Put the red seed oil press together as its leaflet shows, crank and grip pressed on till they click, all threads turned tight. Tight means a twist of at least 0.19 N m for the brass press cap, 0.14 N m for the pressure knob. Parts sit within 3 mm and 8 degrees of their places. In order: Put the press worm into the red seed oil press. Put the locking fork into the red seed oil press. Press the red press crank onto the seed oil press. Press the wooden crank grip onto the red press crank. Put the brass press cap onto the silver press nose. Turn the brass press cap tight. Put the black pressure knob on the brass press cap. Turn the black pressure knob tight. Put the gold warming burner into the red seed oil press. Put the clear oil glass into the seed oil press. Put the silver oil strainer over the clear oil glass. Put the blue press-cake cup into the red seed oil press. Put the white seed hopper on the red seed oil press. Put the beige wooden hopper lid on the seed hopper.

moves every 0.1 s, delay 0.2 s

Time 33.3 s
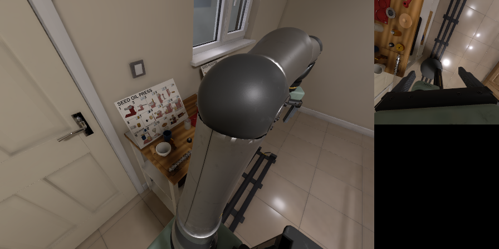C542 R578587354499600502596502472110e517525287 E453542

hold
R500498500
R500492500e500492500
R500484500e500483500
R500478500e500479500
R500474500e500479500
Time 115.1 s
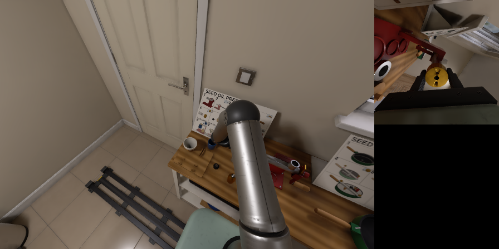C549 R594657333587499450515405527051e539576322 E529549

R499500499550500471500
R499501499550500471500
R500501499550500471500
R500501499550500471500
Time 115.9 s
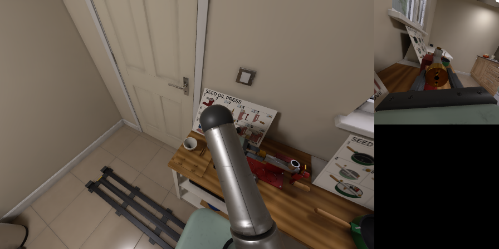C549 R594656333587500450450489414051e519580320 E529549

R500502501550500471500
R500502501550500471500
R501502501550500471500
R501502501550500471500e472521493
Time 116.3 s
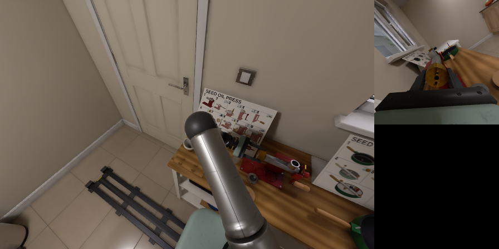C549 R594656333587500450464570438051e509585318 E529549

R501501501550500471500
R501501501550499471500
R501501501549499471500
R501501501549500471500
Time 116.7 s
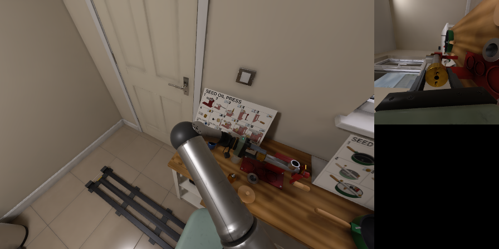C549 R594656332586500450504600508051e497595314 E529549

R501501501550500470500
R501500501546500472500
R501500501528500482500
R501500501509500493500
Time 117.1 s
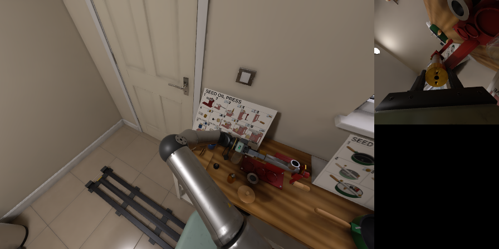C549 R594656333587501450540558571051e488607310 E529549

hold
hold
R500500501499500500513
hold
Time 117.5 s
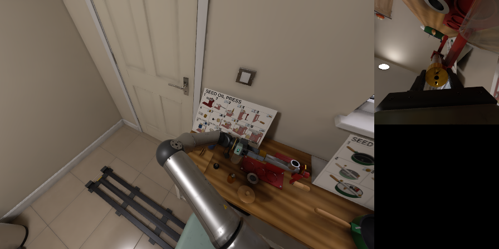C549 R594656333587500450543549575051e487609310 E529549

hold
hold
R500500500488500507500
R500500500468500518500
R501500499455500526500
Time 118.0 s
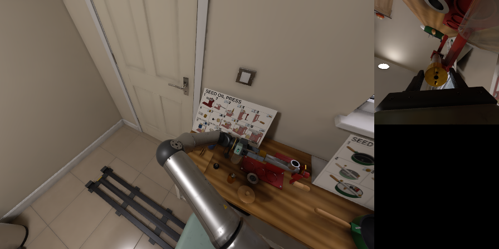C549 R594656333587500450543552574064e488608310 E529549

R501500500451500529500
R500500500450500529500
R500500500450500529500e523477508
R500500500450501529500
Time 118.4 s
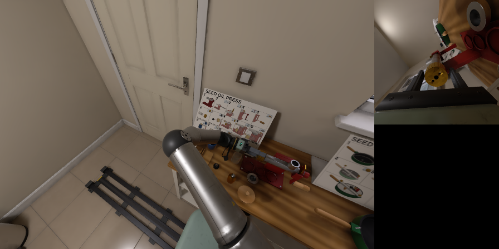C549 R594656333587500451512597521064e497595314 E529549

R500500500450501529500
R501500500450500529500
R500500499451500529500
R500500500451500529500
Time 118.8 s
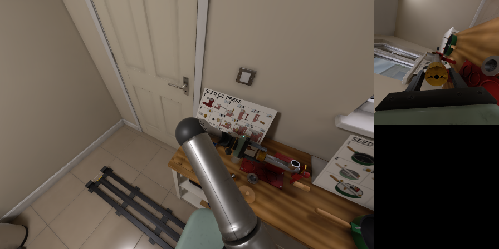C549 R594656333587500450469579447064e509586317 E529549

R500500500450500529500
R500500500450500529500
R500500500450500528500e520493504
R501500500450500528500
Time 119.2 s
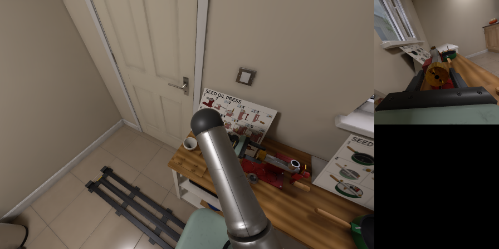C549 R594656333586500450450503414064e520580320 E529549

R500500500450500529500
R501500500451501529500
R500500500451501529500
R500501500450500529500
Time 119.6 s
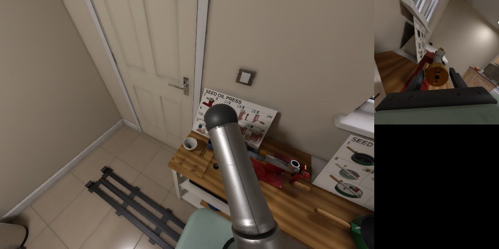C549 R594657333586500450467425443064e530578321 E529549

R500500500450500529500
R500500500450500529500
R500500500450500530500e516498500
R500500500462500523481
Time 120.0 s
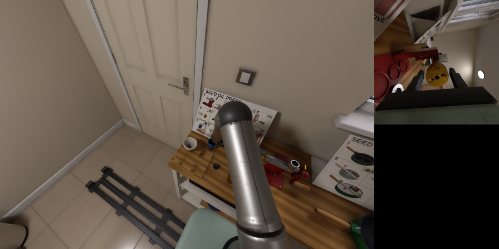C549 R594657333586499450507401514064e539576322 E529549

R500500500482500510500
hold
hold
R501500500512500493500
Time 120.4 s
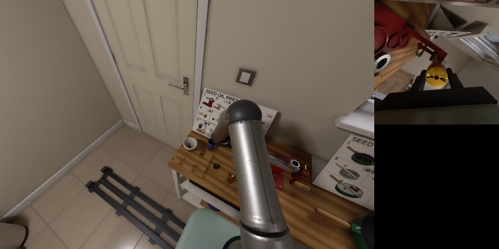C549 R594656333587499450531423555051e542576322 E529549

R501500500532500481493
R501500499545500473504
R501500499549500471500
R501500499550500471500
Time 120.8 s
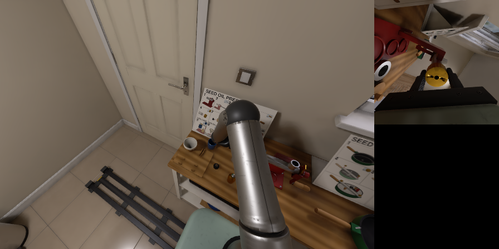C549 R594656333586499450515405527051e538576322 E529549

R501501499550500470500
R501501499550500470500
R501501499550500470500
R501501499549500471500e475508498
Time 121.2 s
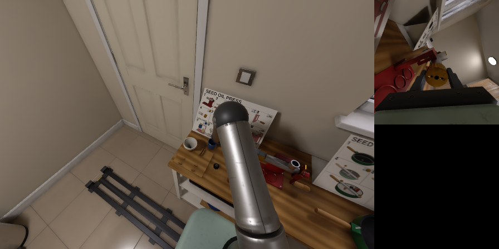C549 R594656333586500449472416453051e529577321 E529549

R501501500549500471500
R501501500550500471500
R501502500550500471500
R501502500550500470500
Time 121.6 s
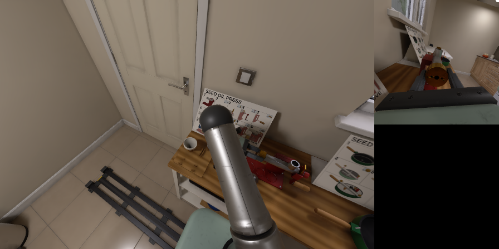C549 R594656333586500450450488414051e519580320 E529549

R501501500550500471500
R501501500550500471500e473516494
R501501500550500471500
R501501500549500471500
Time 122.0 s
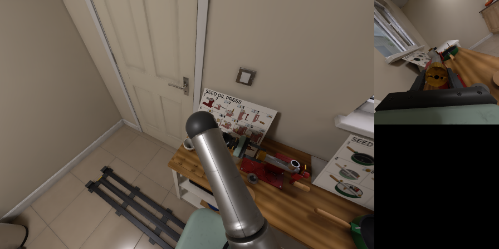C549 R594657333587500450464570438051e508586317 E529549

R500500500550500471500
R500501499550500471500
R500501499549499471500
R500501499549499471500
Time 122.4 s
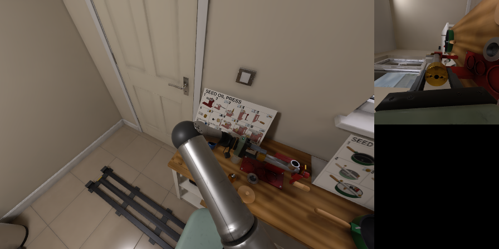C549 R594656333586500450504600508051e497595314 E529549

R500501499550500471500
R500501500539500477500
R500502500518500489500
hold
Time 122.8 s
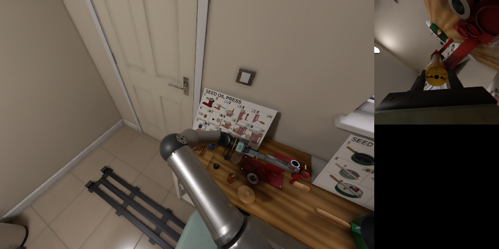C549 R595656333587500450540558571051e488607310 E529549

hold
R500502500499500500513
hold
hold
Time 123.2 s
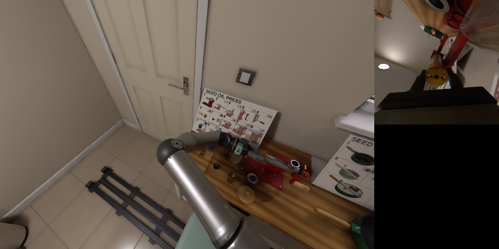C549 R594656333587500450543549576051e487608310 E529549

hold
R500500500496500502500
R500500500479500513500e507488504
R500500500460501524500
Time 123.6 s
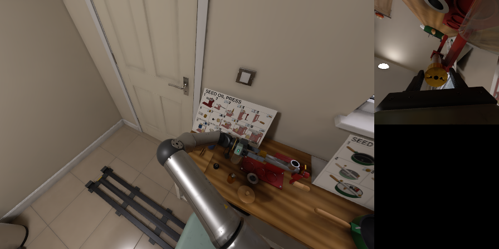C549 R594657333587499451543550575064e488608310 E529549

R500500499451501528500
R501500500450500529500
R500500500450500529500
R500500500451500529500
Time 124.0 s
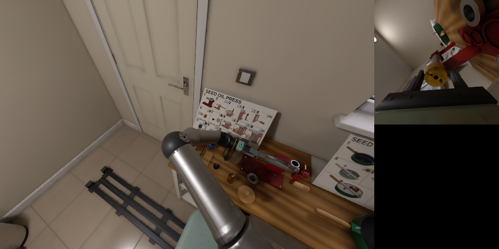C549 R594657332587500450517594529064e496596314 E529549

R500500500451500529500
R500500500450500529500
R500500500450500529500
R500500500450501529500
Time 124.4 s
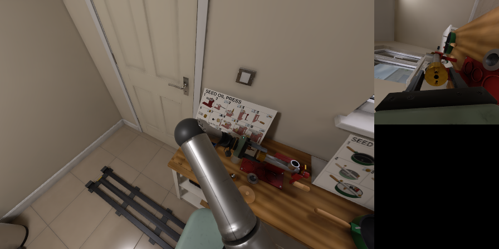C549 R594657333587500450474586456064e508586317 E529549

R501500499450501528500e523490505
R501500500451500528500
R500500500450500529500
R500500500450500530500
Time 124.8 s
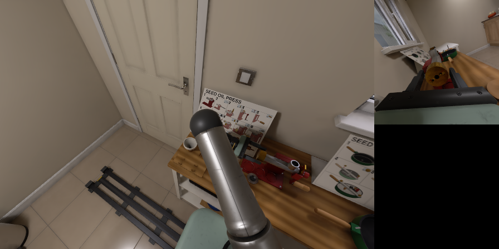C549 R594657332586500450450515415064e519581320 E529549

R500500500450500529500
R500500500450500529500
R501500500450500529500
R501500499451500529500
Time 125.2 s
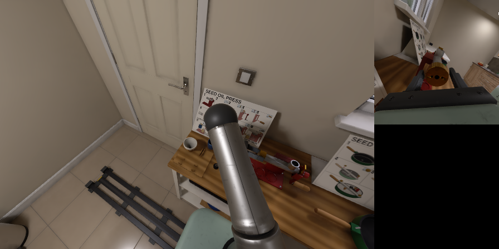C549 R594657333586499450463432437064e529577321 E529549

R500500500450500529500e517497501
R500500500450500529500
R500500500450501529500
R501500500454500527482
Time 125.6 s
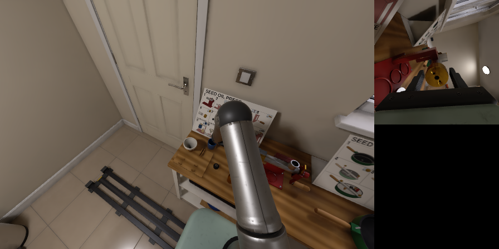C549 R594656333587499450502400505064e538576322 E529549

R500500500472500516500
R500500500490500505500
hold
R500500500503500498500
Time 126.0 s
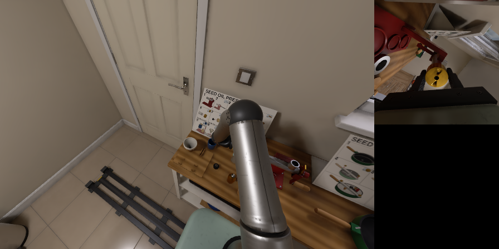C549 R594657333587499450531422555051e543576322 E529549

R500500500521500488493
R500500500539500477504
R500500500546500473500
R500500500547500472500
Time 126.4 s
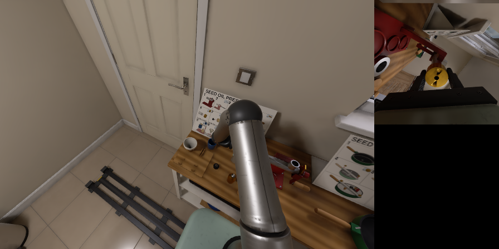C549 R595657333586499450521409536051e540576322 E529549

R500500499547500472500
R500501499547500472500
R500501499547500472500e476507499
R500501500547500472500
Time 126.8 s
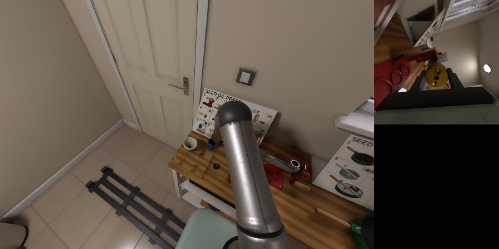C549 R595656333586500449480408466051e532576321 E529549

R500501500547500472500
R500502500547500472500
R500502500547500472500
R500502500548500472500
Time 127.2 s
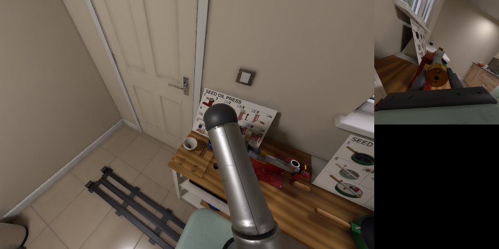C549 R595656333587500450453468418051e522579320 E529549

R500502500548500472500
R500502501548500473500
R500502501547500473500e475515495
R501501501548500472500
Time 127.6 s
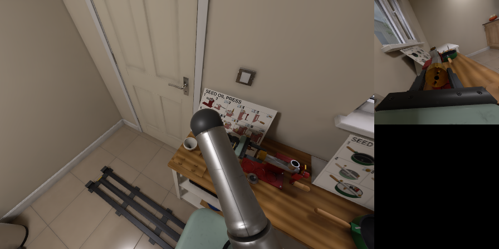C549 R595656332587500450457550425051e512584318 E529549

R501501501548500472500
R500501501547499473500
R500501501547499472500
R500501501548499472500
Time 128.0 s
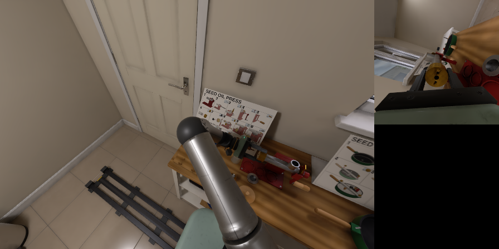C549 R595656332586500449490598483051e501591316 E529549

R500501501547499472500e475530491
R500501500545500473500
R500501500533500480500
R500501501521500488500
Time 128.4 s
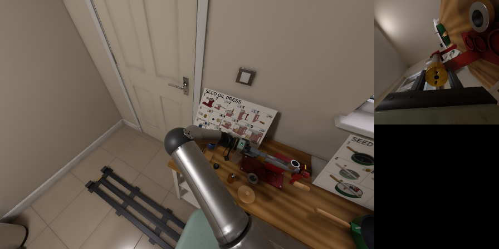C549 R595656332587500450529581551051e491602312 E529549

R500501501515500491500
R500501501513500492500
R500501501508500495500
hold
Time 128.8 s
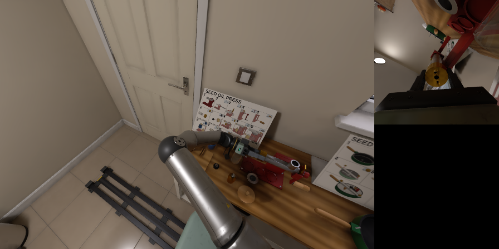C549 R595656332587500450542554573051e488607310 E529549

hold
R500501501501500500513
hold
hold
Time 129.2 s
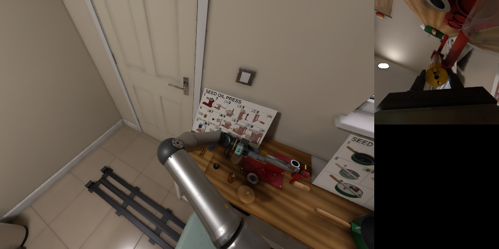C549 R595656332587500450543550575051e488607310 E529549

hold
R500500499
hold
hold
hold
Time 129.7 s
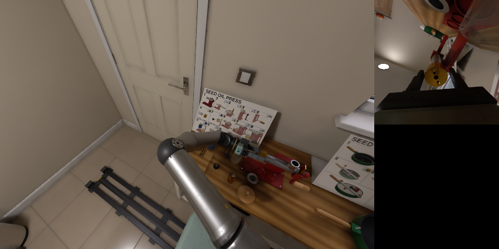C549 R595656332587500450543550575064e488608310 E529549

R499500501489500506500
R498500502477500513500
R496501502467500519500
R495501502460500523500
R495500503457500525500
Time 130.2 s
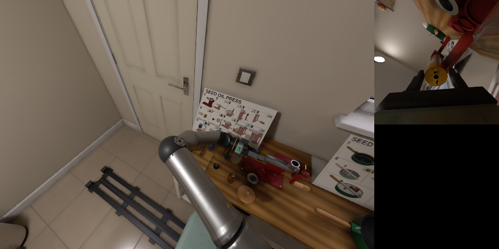C549 R594656333587500450535571561064e491602312 E529549

R495500503456500526500
R495500503456501526500
R495500503456501526500
R495500503455500526500
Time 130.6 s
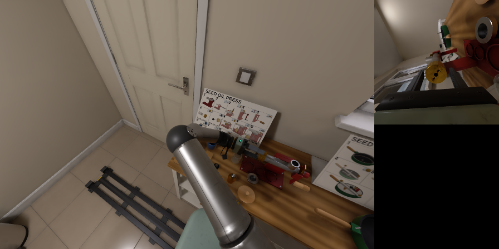C549 R592657334587500450500600501064e500591315 E529549

R495500503455500526500
R495500503456500526500e518490505
R495500503456500526500
R494500502456500525500
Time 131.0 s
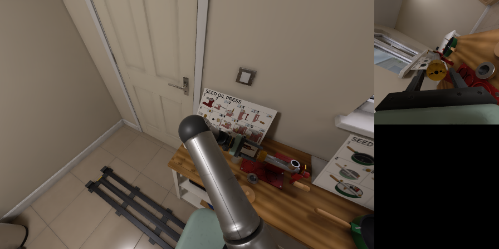C549 R589657335587500450464571439064e510585318 E529549

R493502502460498524494
R479508501475490520500
R463514498492481517496
R453518497501477516500
